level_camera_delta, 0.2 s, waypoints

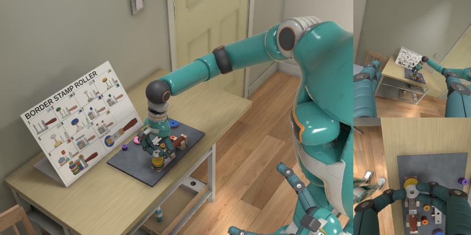R -112 924 981, -10 99 -6, -81 -4 59, 18, tips 0 -19 129, 12 15 131, -12 17 131. L 124 601 501, -69 7 72, 63 -43 65, 126, tips 0 75 145, 12 -74 147, -12 -74 147. Base. Camera 993, -3 62 78, 100 5 0

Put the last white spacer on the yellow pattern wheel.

R500508500500500500485t500504498i500497498m500497499 L500500500 B500500500
